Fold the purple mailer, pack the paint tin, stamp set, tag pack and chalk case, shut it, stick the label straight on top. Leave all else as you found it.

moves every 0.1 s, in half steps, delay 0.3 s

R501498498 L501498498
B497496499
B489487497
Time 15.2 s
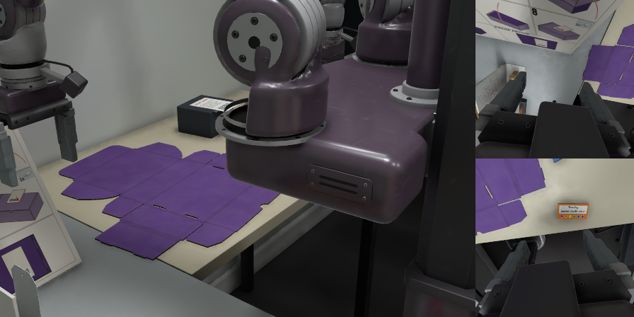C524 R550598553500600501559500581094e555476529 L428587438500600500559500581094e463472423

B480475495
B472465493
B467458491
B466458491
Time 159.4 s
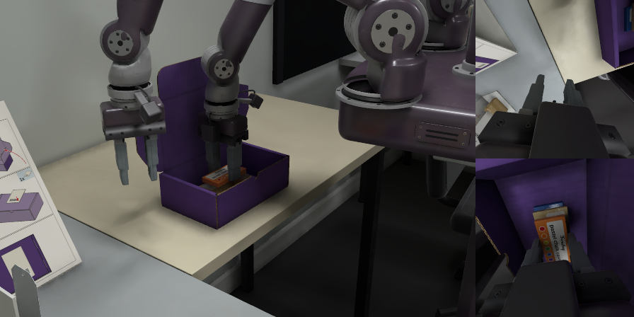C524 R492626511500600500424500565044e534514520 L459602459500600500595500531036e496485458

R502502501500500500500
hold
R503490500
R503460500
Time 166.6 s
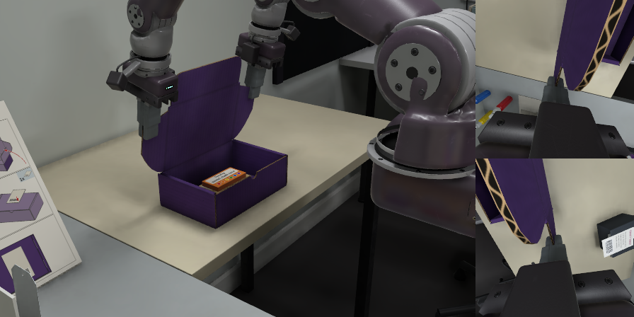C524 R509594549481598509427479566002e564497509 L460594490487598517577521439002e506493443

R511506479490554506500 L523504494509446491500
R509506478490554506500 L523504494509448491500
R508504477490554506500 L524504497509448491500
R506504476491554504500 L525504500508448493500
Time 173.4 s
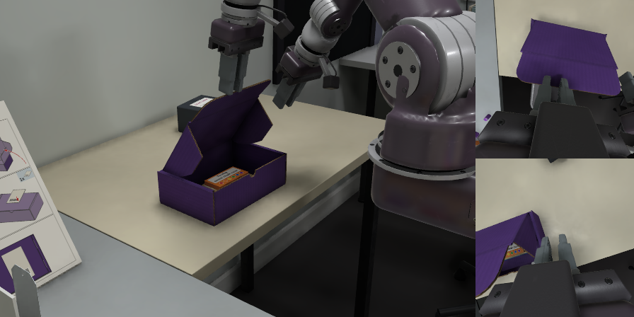C524 R525596541466586537576502565016e583494492 L498577499487599511565500576016e531478444

R494500508492494489500 L513508498499500497500
R493500510491494491500 L511508497499500497500
R492504511490494490500 L514510496
R484510512485490485500 L518514496497500496500
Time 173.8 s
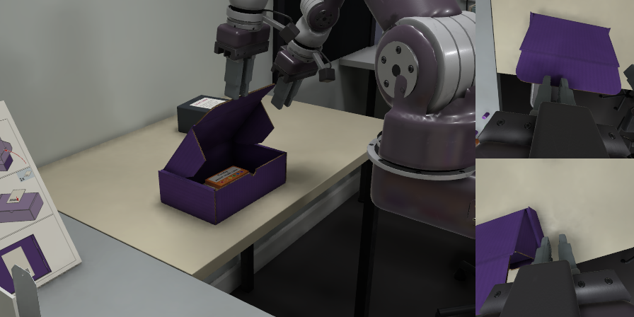C524 R524597543472591530573500568016e573488501 L501579499488599510565500576016e531478445

R476512510482486483500 L520516497497500496500
R464518508481486490490 L517514498497500496500
R442534508480492503500
R429552501483496511492 L504502500500500500500
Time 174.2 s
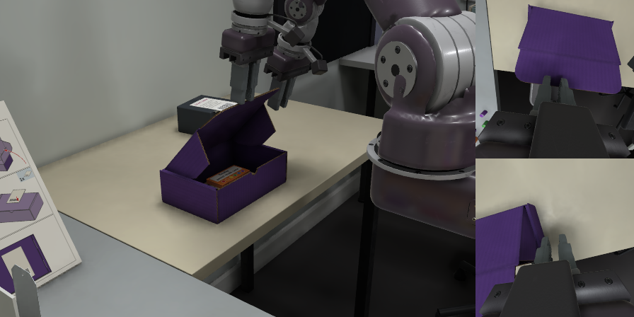C524 R521599545480596519569500573016e567487507 L504581498490599509565500576016e532478445

R432562487489498512500 L503500499
R452554479495500509500
R476528485
hold
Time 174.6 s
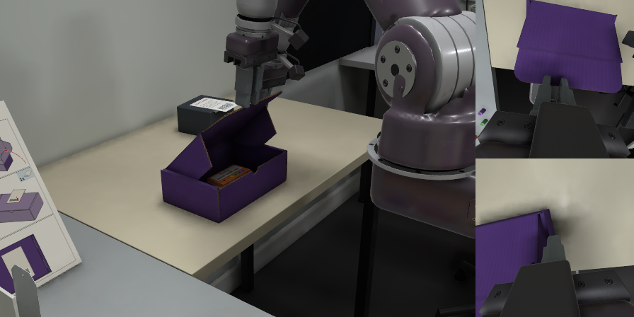C524 R509608546478598504564511576000e560500513 L506583498491599507565500576016e532479446

hold
hold
hold
hold
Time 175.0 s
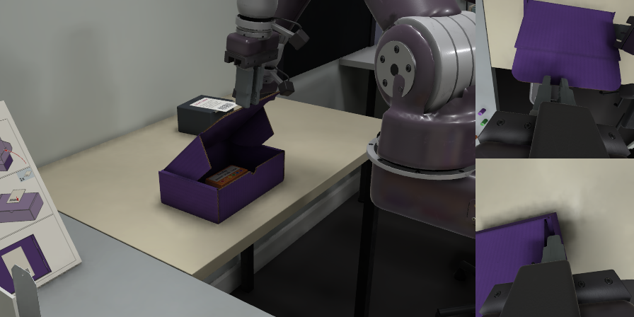C524 R504614544476597503564514575000e556507513 L506583498491599507565500576016e532479446

R500496496
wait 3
R492510507500494500500 L501494498
R484522517500488500500 L502488501
R489524512 L505490512500494500500
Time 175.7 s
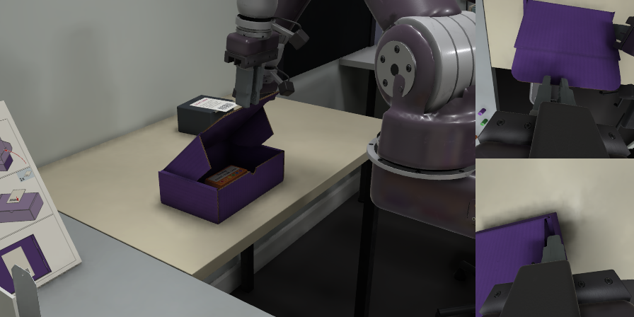C524 R504614544476597503564514575000e556507513 L506583498491599507565500576016e532479446

R496520503501496503500 L514500521500488500500
R501520498 L532528517497490496500
R504526497500500500500 L547560509496496491500
R504528497 L552576512496500491500
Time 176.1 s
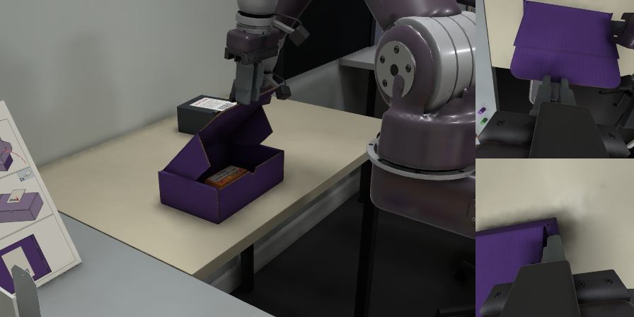C524 R502617546475597502560514579000e555512515 L506581500491599507563500578016e533479447

L552576514495502493500
L540564510
L527554505499500497500
L521562500
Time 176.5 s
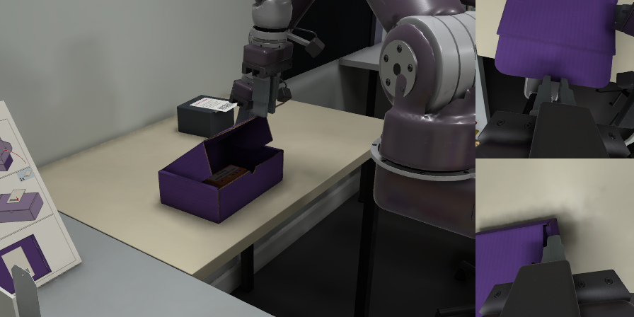C524 R502617546474596502559514579000e555513516 L515590501495600504560500580016e534484453

L520576497
L513580498
L504574500
L501566498
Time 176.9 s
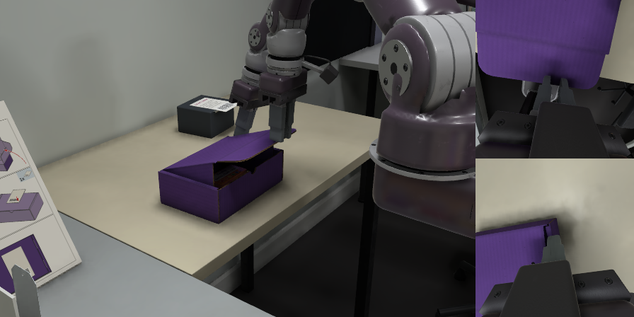C524 R502617546474597502559515579000e555513516 L522604502497600501561501580016e536492460

L502560496
L505560496501500498500
L503558495
L496524500
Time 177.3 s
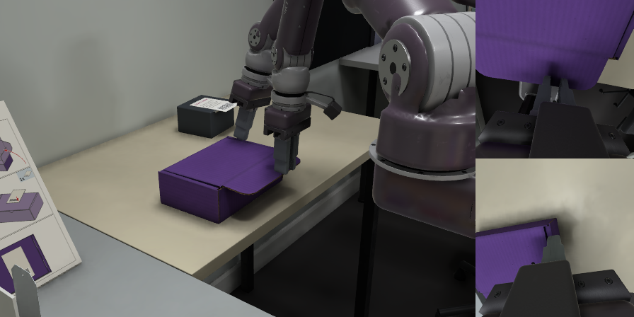C524 R502617546474597501559515579000e555513516 L524620501497600502560501580016e535503467

L488490505
L482468513
L479462518
L477462522
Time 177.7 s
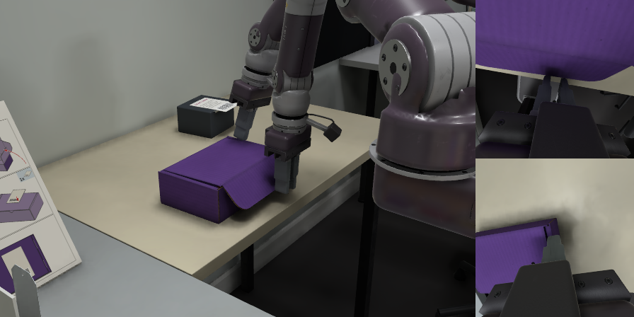C524 R502617546474597501559515579000e555513516 L525629501497600502560500580016e534510469

L476464524
L474464523
L475468521
L485480515
